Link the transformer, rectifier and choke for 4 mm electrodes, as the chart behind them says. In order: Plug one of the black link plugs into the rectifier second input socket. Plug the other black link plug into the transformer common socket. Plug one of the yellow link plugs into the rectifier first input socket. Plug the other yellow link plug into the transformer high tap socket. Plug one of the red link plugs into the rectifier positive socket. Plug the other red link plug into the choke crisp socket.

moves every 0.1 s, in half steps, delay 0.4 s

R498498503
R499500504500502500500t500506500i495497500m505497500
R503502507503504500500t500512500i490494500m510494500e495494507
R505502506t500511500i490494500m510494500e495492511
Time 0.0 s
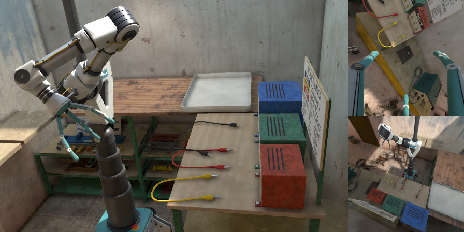C526 R419632492564573477518457412175t500404700i583548700m417548700e452545531

R503500507501504498500t500511500i491495500m509495500
R499498504501502498500t500511500i490495500m510495500
Rt500511500i491495500m509495500
R499498502t500511500i491495500m509495500
Rt500511500i491494500m509494500
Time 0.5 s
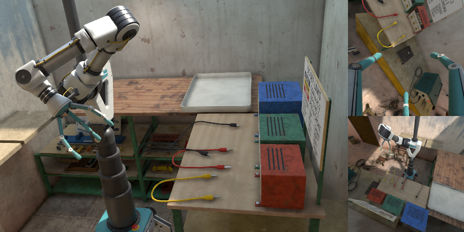C526 R419632492564573477517457411156t500415700i573542700m427542700e452544533

Rt500511500i491494500m509494500 B500501500
Rt500511500i490494500m510494500 B502507500
Rt500511500i490495500m510495500 B505519500
Rt500511500i490495500m510495500 B508532500
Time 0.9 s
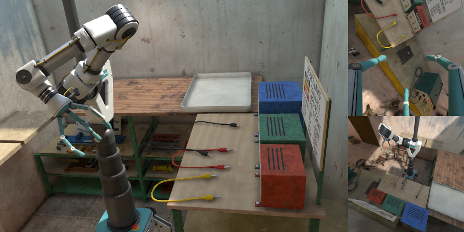C526 R420632492564573477516458411128t500430700i561536700m439536700e452543533

Rt500512500i490494500m510494500 B511544500
Rt500512500i490494500m510494500 B513553500
Rt500512500i490494500m510494500 B515558499
Rt500512500i489494500m511494500 B516558499
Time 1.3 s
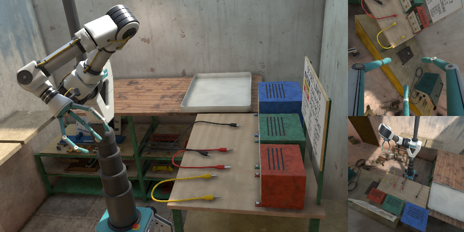C526 R421633493564573477516458410098t500446700i548528700m451528700e454543537

Rt500513500i489494500m511494500 B515556500
Rt500506500i490494500m510494500 B513550500
Rt500504500i495497500m505497500 B511543500
Rt500504499i497498499m503498499 B509533500
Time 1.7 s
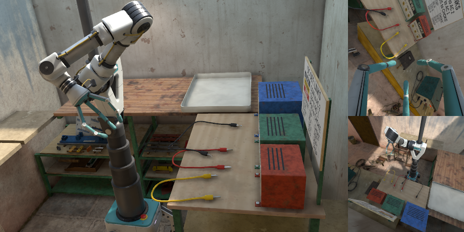C526 R432632516564573477516458411068t500462700i536521700m464521700e465543559

Rt500509498i492495498m508495498 B506521500
Rt500500499i499499500m501499500 B502508500
Rt500497501
hold
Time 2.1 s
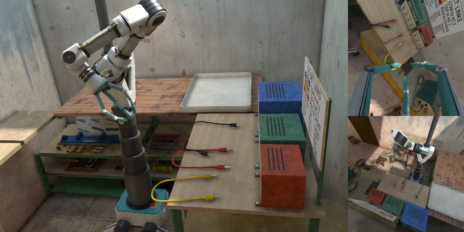C526 R445632539564573477516458411041t500474700i523513700m477513700e477543579

hold
hold
hold
hold
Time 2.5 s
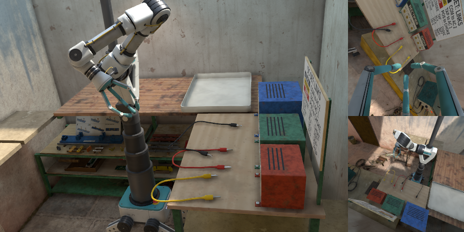C526 R446632542564573477516458411035t500476699i521512699m479512699e478543580

hold
hold
hold
hold
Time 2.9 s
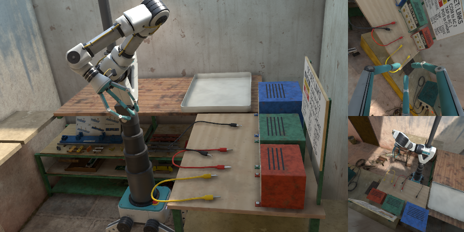C526 R446633540564573477516458411037t500475700i522512700m478512700e478543581

hold
R498498503
R496498502502502501500
R493500503503504502500
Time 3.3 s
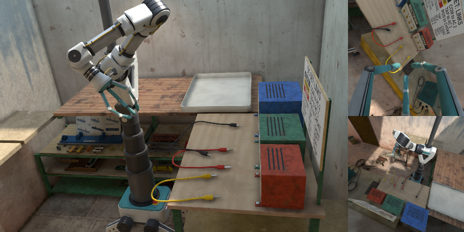C526 R446632541564573477516458411037t500475700i522512700m478512700e478543582

R492502501504504505500
R492504501505506506500
R490504500507508507500
R486504500509510509500
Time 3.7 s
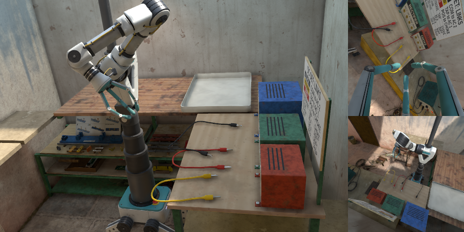C526 R446632541564573477515458410037t500475700i522512700m478512700e478544582

R484506498510510510500
R481508499512512511500
R480508498512514514500e526536487
R477508498514516515500e530542485
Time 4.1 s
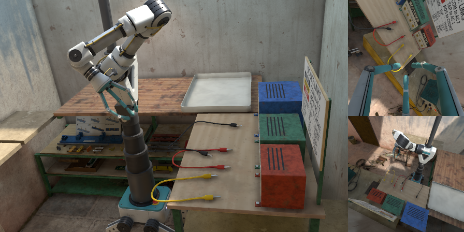C526 R445633540561576477514461409037t500475700i522512700m478512700e480545582

R475508497513518516500
R473508496514520518500
R470508494513524519500
R469508495515526520500
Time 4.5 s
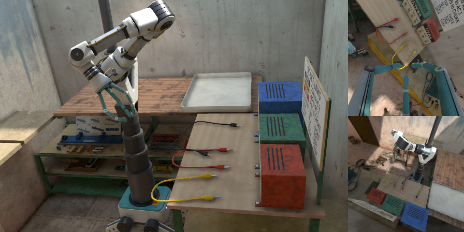C526 R442635540555581478510468406037t500475700i522512700m478512700e483549581

R467508494515528523500
R465506495514528525500
R463504493513532526500
R461502492512534528500
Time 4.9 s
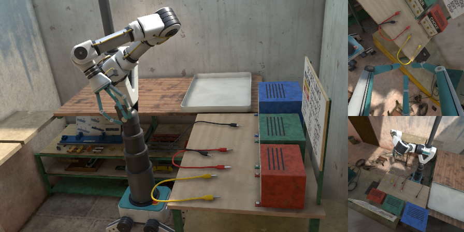C526 R437637539544587480502477403037t500475700i522512700m478512700e489556580

R461500492512536531500
R460498491510538531500
R460496491509540533500
R461492489506542533500
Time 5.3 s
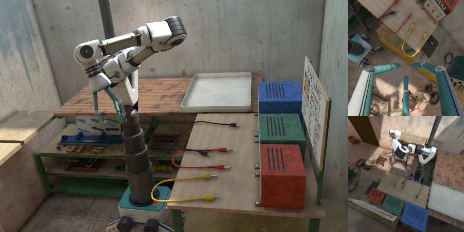C526 R431639537529594482489485402037t500475700i522512700m478512700e494566579

R461488489505544535500
R462486488502544538500
R462482488498546540500
R463480486494546543500
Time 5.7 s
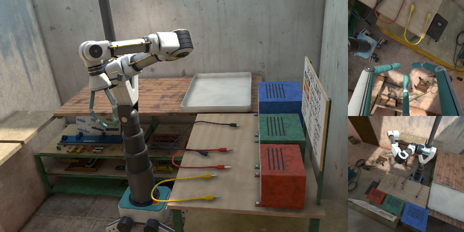C526 R422640536505599485468487406037t500475700i522512700m478512700e501582578

R468476487490548542500
R472474485486548544500
R474472484482546546500
R478470482478546548500e490628503
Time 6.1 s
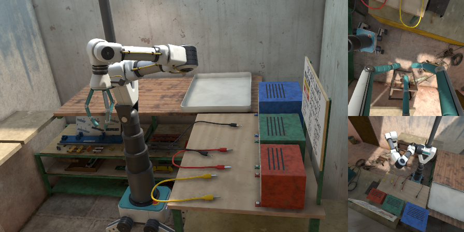C526 R415638534484598488451481415037t500475700i522512700m478512700e504595578

R484466481473544549500e486628510
R489464480469542551500e477628511
R497464480464540551500e470632511
R503466478460536553500e462634512
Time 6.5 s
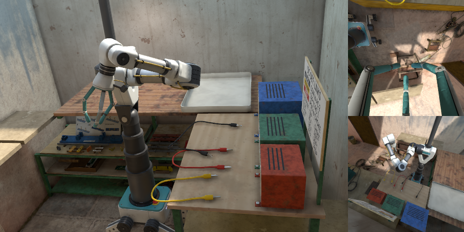C526 R408633531454588490436459435037t500475700i522512700m478512700e505620578

R509466477455532554500e452634515
R516468477452528554500e444632517
R522470476447522553500e434630517
R524472480446518555500e425628513
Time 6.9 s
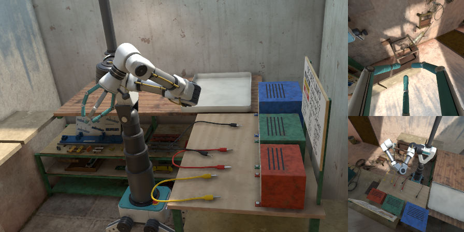C526 R405626527428569491439432459037t500475700i522512700m478512700e501641580

R524466487449514555500e413624505
R520458502452510554500e402618489
R517446517457508553500e388610475
R516438533462506554500e374604460
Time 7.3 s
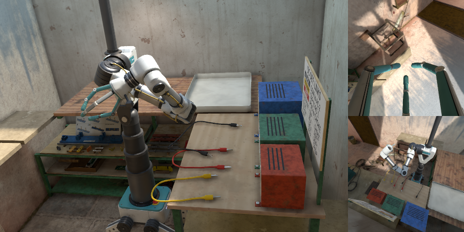C526 R406619523409540489461409489037t500475700i522512700m478512700e491662583

R520434544463504555500e364594450
R529438552465502556500e353584448
R540446558467500557500e347572446
R550456560467498557500e340558446
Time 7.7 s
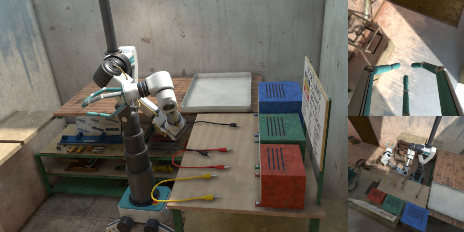C526 R409612522401511488487402513037t500475700i522512700m478512700e479677582

R558468563467496557500e336546448
R563480567467492557500e332532450
R571492565473486559500e329518450
R590498549490482569500e331504449
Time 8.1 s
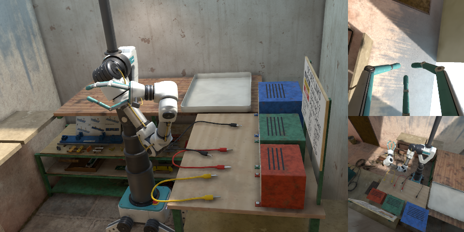C526 R414599529403478490518407532037t500475700i522512700m478512700e457691575

R623502523519486584500e341490448
R653506495546498598500e363480452
R674518479560514606500e391474457
R685538477558524612500e410470461
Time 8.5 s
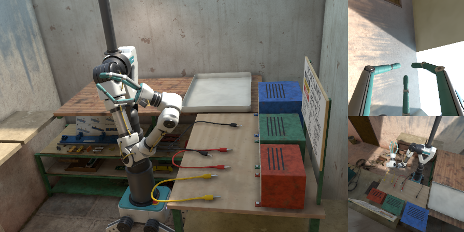C526 R425593539416446493544424549037t500475700i522512700m478512700e430698568

R694566483549530618500e421470466
R703602494538530630500e423468467
R716652506527526642500e423466470
R737722526517512659500e424462468
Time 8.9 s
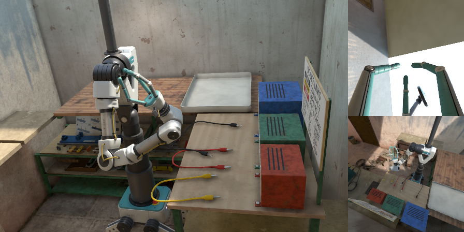C526 R450592539452416475575446538037t500475700i522512700m478512700e406696561

R747788562511484667500e439458462
R742796615510444649500e480452442
R714728654517412610500e529446420
R676634666529400570500e567440405
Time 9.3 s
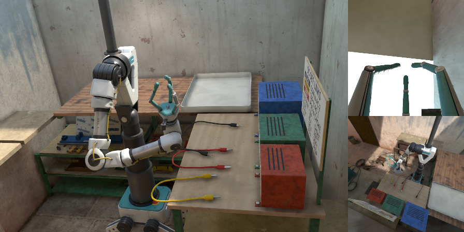C526 R492611534518414453598512515037t500475700i522512700m478512700e392690555

R639562660535404547500e585430401
R605528646538412539500e588420400
R578518629538420539500e581410406
R553522611536428545500e574400410
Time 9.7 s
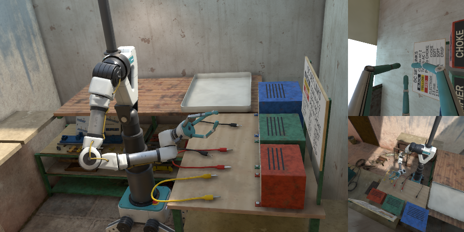C526 R532653548578452461561571535037t500475700i522512700m478512700e391685548

R534528590536436550500e562394416
R515532572532446555500e552390424
R498532555528454557500e540390433
R483524549523460553500e530392443
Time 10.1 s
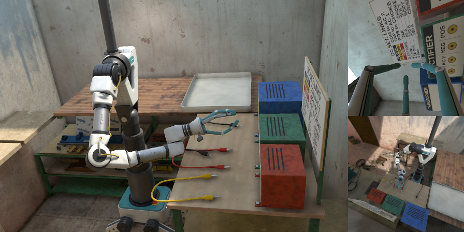C526 R554664574598478499516569570037t500475700i522512700m478512700e404675534

R469510551516464546500e524402453
R457494560507466535500e518414464
R448484571499468526500e515426472
R442480572493472520500e513432478
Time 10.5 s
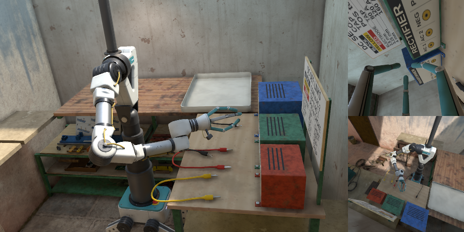C526 R558672589596503529474552581037t500475700i522512700m478512700e414659522

R439482569490474517500e510440483
R436486563488476516500e506442485
R437494551486480517500
R439498538486484517500
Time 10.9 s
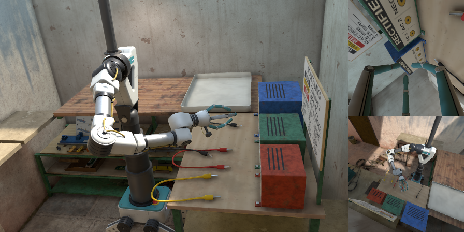C526 R550674600584521549446538575037t500475700i522512700m478512700e418641514

R443504526483490517500e493452490
R445508515483494517500e490450490
R448510507484496516500e489450492
R452516503485498518500e489454492
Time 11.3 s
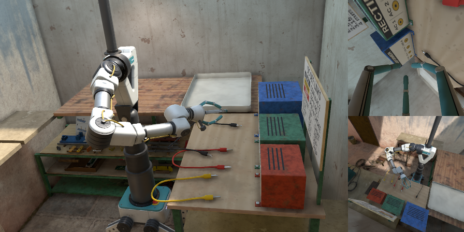C526 R541674608576531557435536567037t500475700i522512700m478512700e419633512

R456520503486500520500e495460494
R460526508484500523500e507472497
R464534513483498524500e518478498
R465540519480498528500e538478502
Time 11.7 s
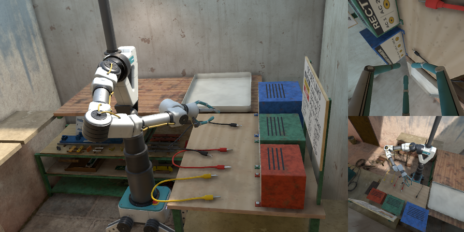C526 R532676610570542558429536560037t500475700i522512700m478512700e418625510

R466546520476498530500e552476503
R468546517472498532500e563476505
R473546508469500530500e566474507
R475540497468502529500e567474513
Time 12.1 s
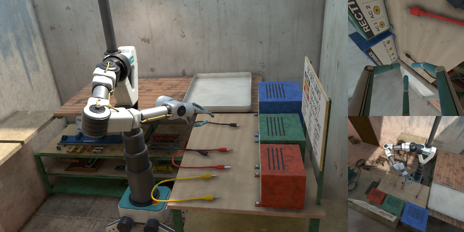C526 R525681610564555554424532557037t500475700i522512700m478512700e419620509

R478534487465506525500e566466515
R482528477463508521500e561464514
R485522470464508516500e556460518
R488516462464510513500e548462515
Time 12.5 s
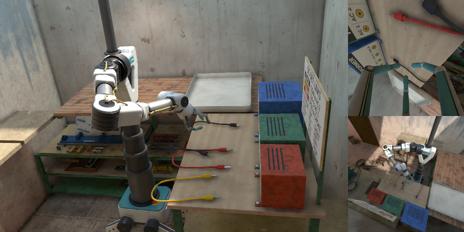C526 R519690612553571546419526553037t500475700i522512700m478512700e429617510

R491510457466510510500e542460517
R494502454465512507500e540458516
R497498452467512506500e539460518
R500494451468514504500e531458515
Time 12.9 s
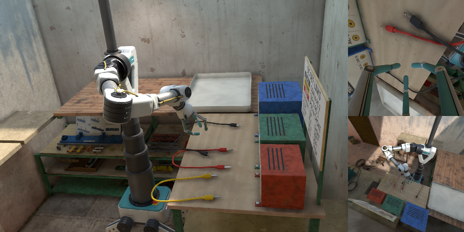C526 R515696607544585530418525551037t500475700i522512700m478512700e440611513

R502490452469514502500e530464516
R502486452471512499500e526462518
R502484455471512499500e522466513
R503480458475512497500e516466512
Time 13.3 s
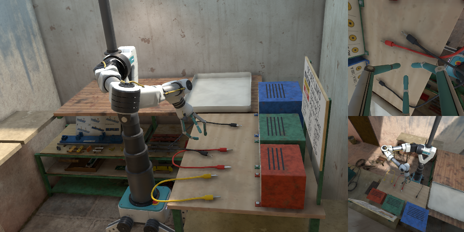C526 R514698597540591508419531550037t500475700i522512700m478512700e450603516

R502480462478512497500e515470513
R503480465480510498500e510472510
R503480468482508497500e506476509
R502482472485508497500e504480508
